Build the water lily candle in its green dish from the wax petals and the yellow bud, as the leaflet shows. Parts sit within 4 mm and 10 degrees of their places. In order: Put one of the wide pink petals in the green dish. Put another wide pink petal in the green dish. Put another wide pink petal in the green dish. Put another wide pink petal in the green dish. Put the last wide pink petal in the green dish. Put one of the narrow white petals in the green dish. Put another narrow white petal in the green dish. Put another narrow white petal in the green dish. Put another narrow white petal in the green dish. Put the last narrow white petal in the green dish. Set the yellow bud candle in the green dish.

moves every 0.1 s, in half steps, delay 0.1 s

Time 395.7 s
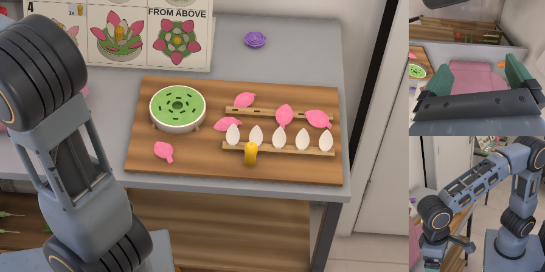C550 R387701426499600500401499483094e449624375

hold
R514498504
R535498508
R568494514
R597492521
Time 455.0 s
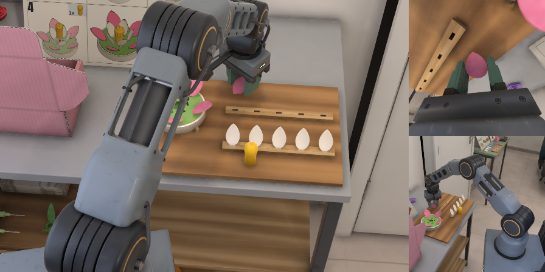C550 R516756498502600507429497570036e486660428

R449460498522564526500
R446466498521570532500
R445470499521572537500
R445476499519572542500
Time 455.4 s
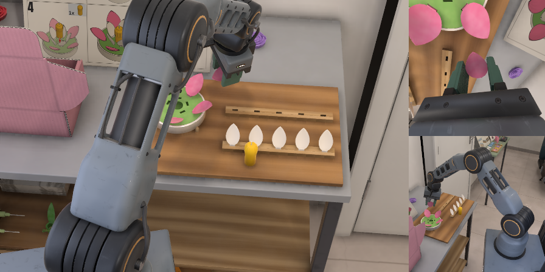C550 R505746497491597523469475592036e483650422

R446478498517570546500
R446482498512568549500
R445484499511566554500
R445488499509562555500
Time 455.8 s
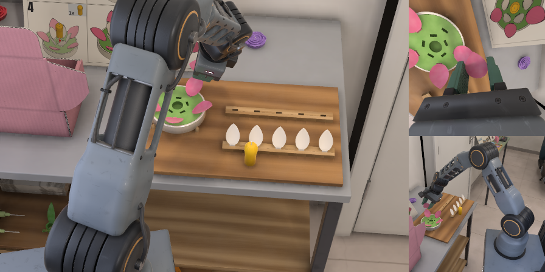C550 R495742497479589540520464591036e480644416

R446490498507558556500
R449496498505554556500
R452504498503546554500
R453518497502534543500
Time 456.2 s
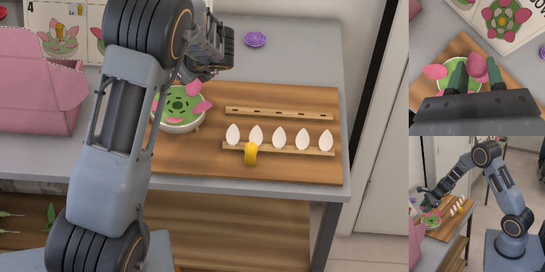C550 R482740496466574558573482566036e478641413

R458532496500522528500
R472542497500510513500
R489540499501504504500
R500524500
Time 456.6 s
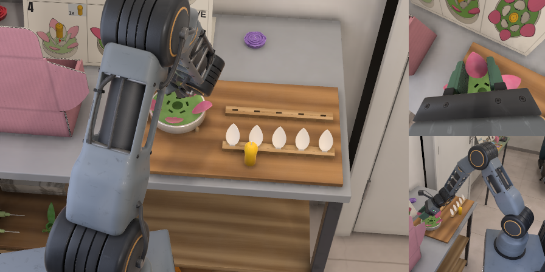C550 R474746495462566565586499551036e477644417

hold
R500500500
hold
hold
R503504500
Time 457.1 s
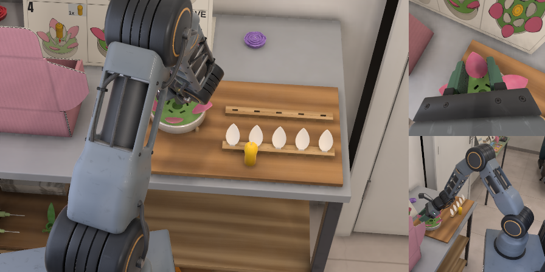C550 R474749495462565565586500551036e478646419

R504508502502502499500
R504510502
R500508500
R500508500
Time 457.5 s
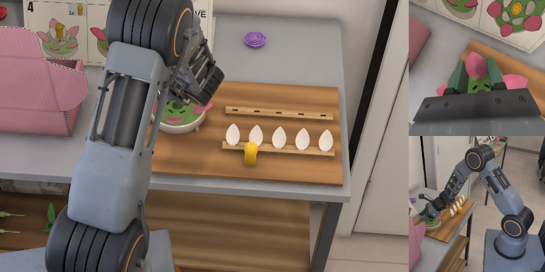C550 R474750496463565566587499550036e478646420

R500508500
R500508500497500500500
R500506500496500498500
R498506501
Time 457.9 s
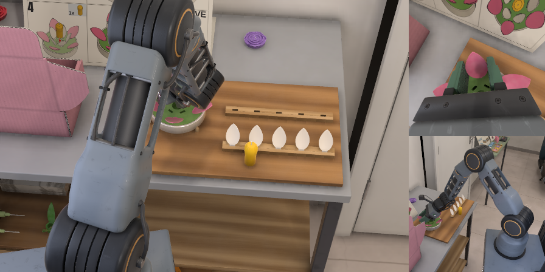C550 R474752496463566566587499550036e479647421

R498508501497500497500
hold
hold
hold
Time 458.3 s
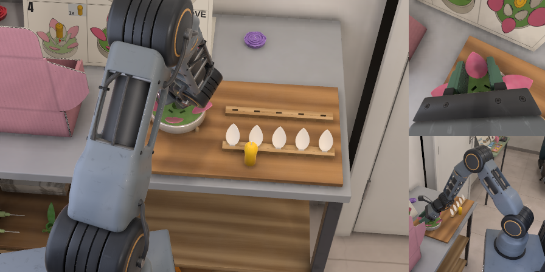C550 R474753496464568564587498550036e478648421

hold
hold
R500500500498500501510
hold
R500500500500500500500
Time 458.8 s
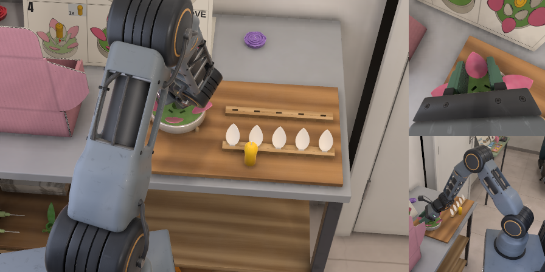C550 R474753496464568564587499550036e478648421

hold
hold
hold
hold
hold
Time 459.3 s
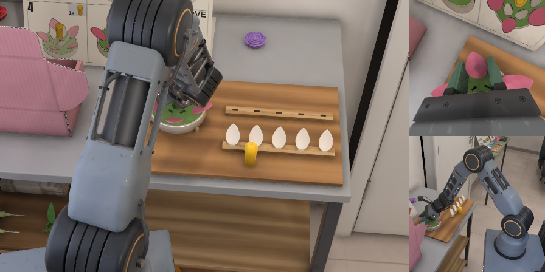C550 R474753496464568564587499550036e478648421

hold
hold
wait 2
R508482491
R520464481500502500490
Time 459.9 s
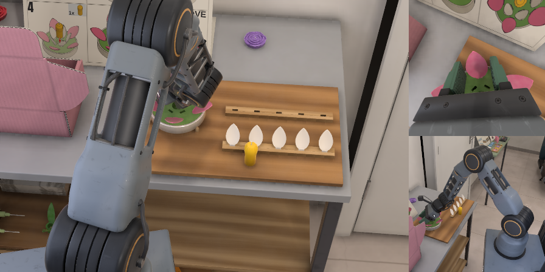C550 R474753496464568564587499550046e478648421

R553456467494506499500
R585464455487512500500
R615470444480520498500
R631474438475528498500
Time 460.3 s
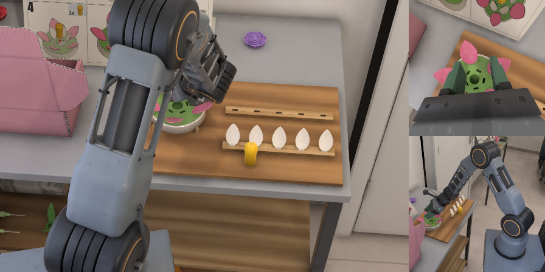C550 R484746489467570563589501546045e481642413

R637480436472532497500
R640486436472534495500
R641490438474536493500
R641492438476538494500
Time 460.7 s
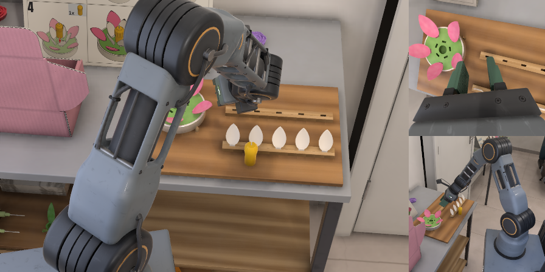C550 R512741477481581555596506526036e487638404

R641496438478538492500
R636502439480534491500
R620508447485526492500
R598516458491518495500
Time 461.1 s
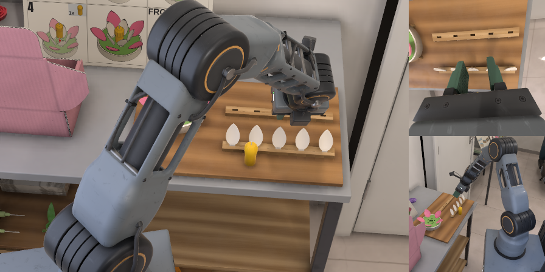C550 R537740466496589546600503503036e495640399

R561526473495510497500
R528532487
R507522496
R503508500
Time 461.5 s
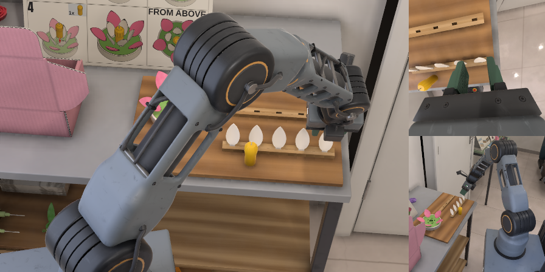C550 R554744458503591540600500492036e502644399

hold
hold
R501518504500502500500
R502538506
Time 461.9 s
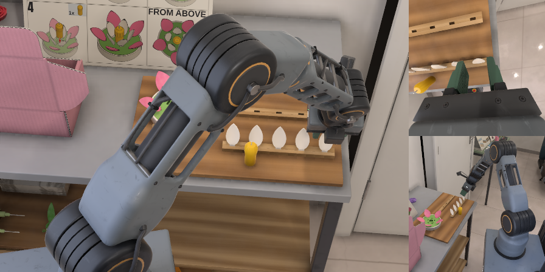C550 R555746458504591540600500491036e503645399

R501546504
R500540500
R499530498
R500524500
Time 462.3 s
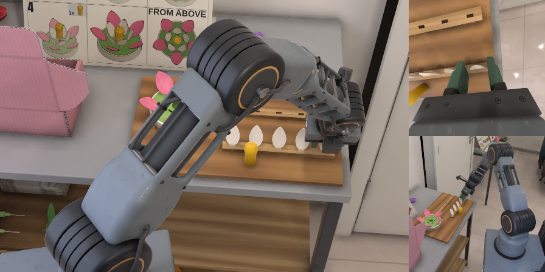C550 R555755459504591540600500491036e506649402

hold
R500504500
hold
R500500500500500500482
hold
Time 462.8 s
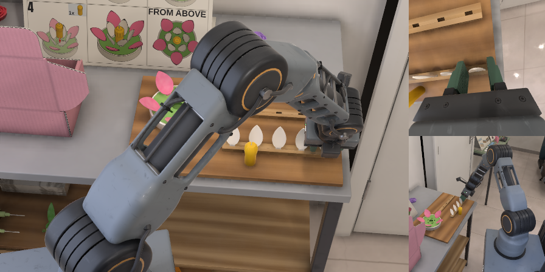C550 R555757459504591540600500491036e507651403

hold
hold
hold
hold
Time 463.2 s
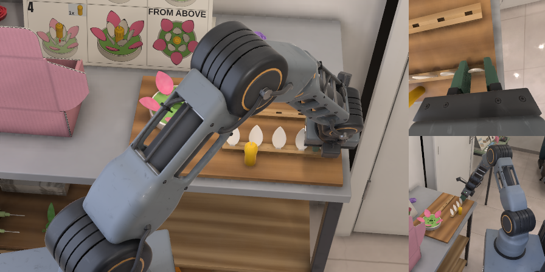C550 R555757459504591540600500491027e507651403

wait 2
R497476500
R493452501498498501500
R472436507495486497500
R447438515489472493500
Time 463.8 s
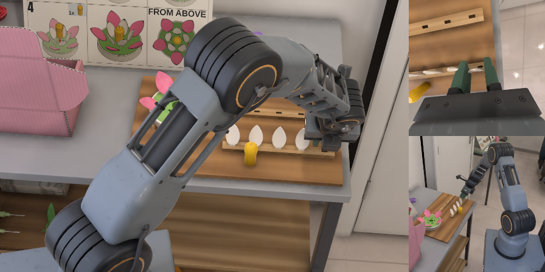C550 R554751459503592540600500492027e505648402

R428450520484450490500
R423466520478430489500
R421480521477418491500
R420486522476416494500
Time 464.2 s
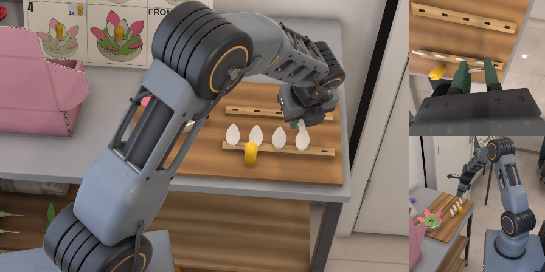C550 R539741463497596528594494532027e495641401

R420488522479414497500
R421492521480414501500
R420496519484412506500
R418498521485412510500
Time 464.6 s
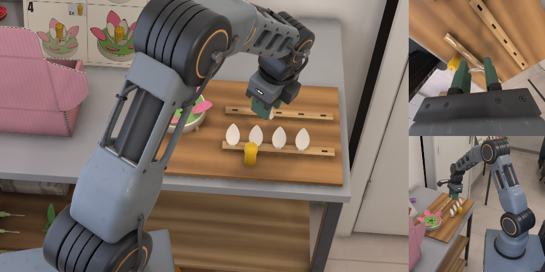C550 R523739467488599508557500582027e489641406

R418500521487414513500
R418502521488416517500
R418502521491416523500
R418504521493416526500
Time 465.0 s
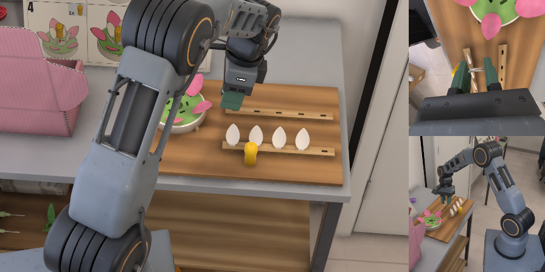C550 R505739471479597489498511599027e484643413

R417506522496418529500
R417506522497422534500
R421508521498432533500
R428512520499448527500
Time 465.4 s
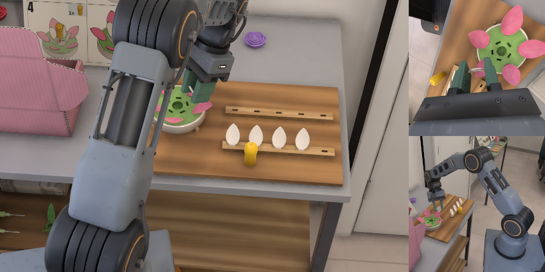C550 R490740475472592472447509584027e480649422

R440518516500468518500
R456524513500484510500
R477532506
R493536504
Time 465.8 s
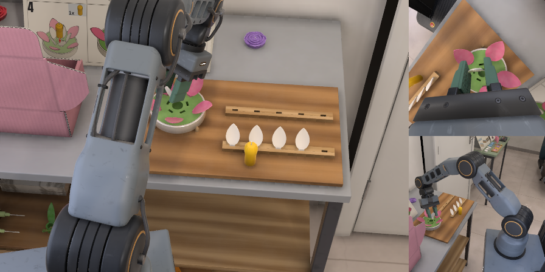C550 R477744478468587463425500566027e476654428

R500526500
hold
hold
hold
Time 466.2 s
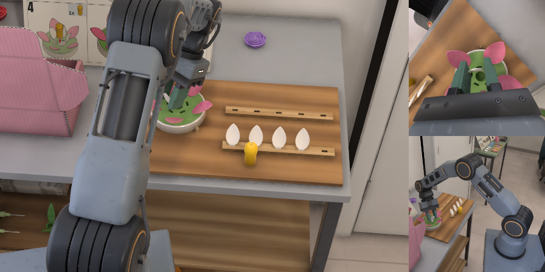C550 R476749479467587464425499566027e476657430

hold
R499504498500498497500
R497508500501498494500
R497510500501500494500
R499508498
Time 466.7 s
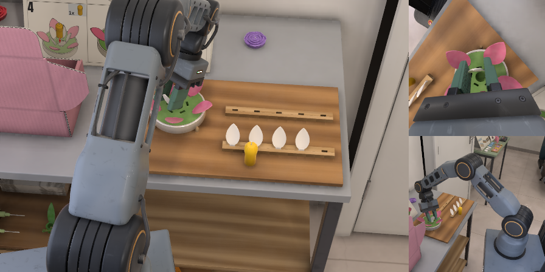C550 R476749479469588464425501566027e475657430

R499508498500500497500
R500508500
R500508500503500497500
R500508500
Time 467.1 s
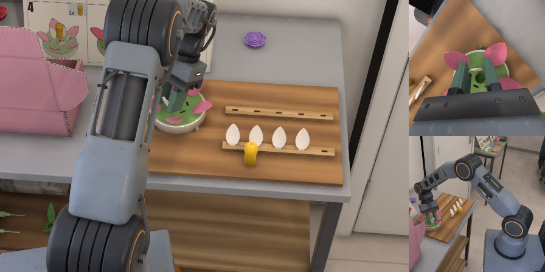C550 R476751478471589464425502566027e475657430

R500506500503500497500
R500508500503500497500
R500506500
hold
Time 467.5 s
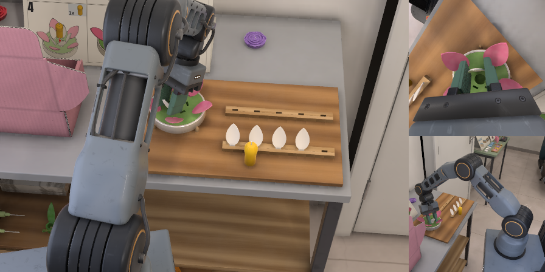C550 R476753478473590466425502566027e474657430

hold
hold
R500500500500500500510
hold
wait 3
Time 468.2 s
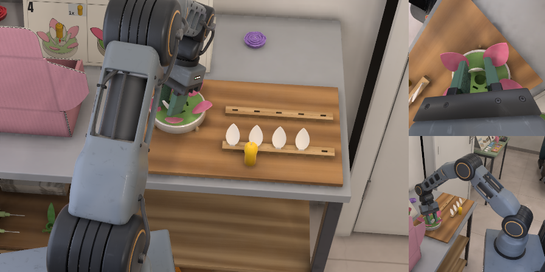C550 R476753478473590467425502566033e474657430

hold
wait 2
R507480502
R514462504500496500481
R533458502505482503500
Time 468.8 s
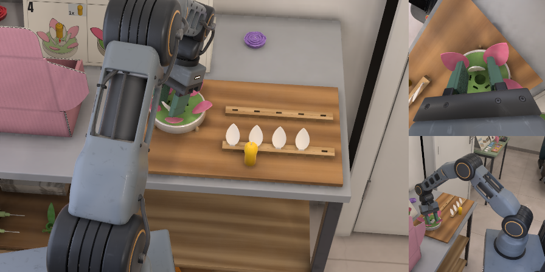C550 R476753478473590466425502566037e475656429

R547466495508466509500
R560474492510446515500
R566480489514428520500
R568484488515420521500
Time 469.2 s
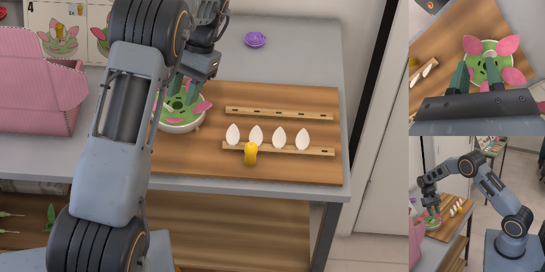C550 R485744478475590465412494547027e477654427

R568486485513416523500
R568490485512416524500
R568492485510416525500
R568492485509416526500
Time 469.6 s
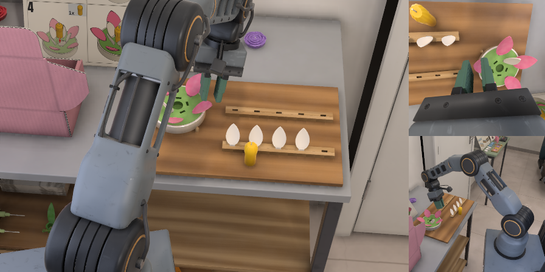C550 R500742475482591462404476488018e482655426

R567494484507416528500
R567498484506416529500
R568500482506418529500
R566500482505422527500
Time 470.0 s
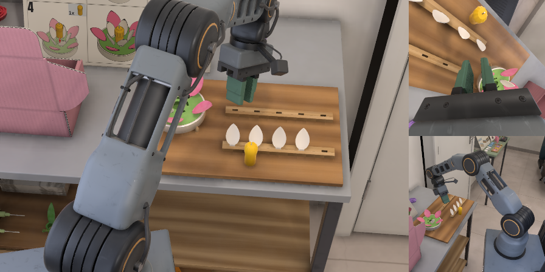C550 R514740472488590458434462436018e487657425

R562504480502428524500
R557510481501442520500
R553514479500458516500
R536522478499476508500
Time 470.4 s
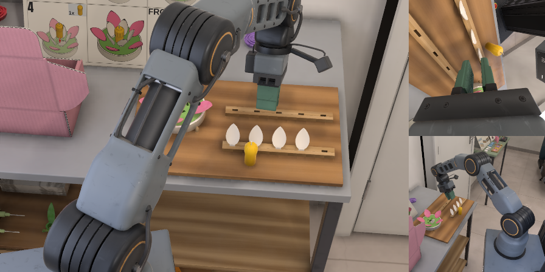C550 R527741468494590456481456412018e493660424

R517528480
R505520488
hold
hold
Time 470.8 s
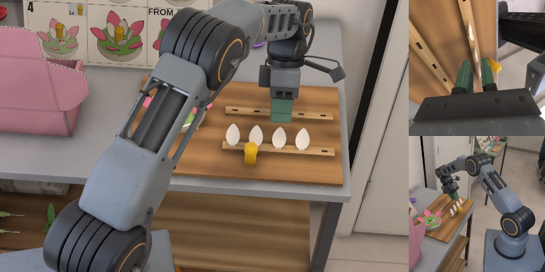C550 R532746465495589455492455411018e495661424

hold
R499516496502500499500
R501532489504500499500
R501536486
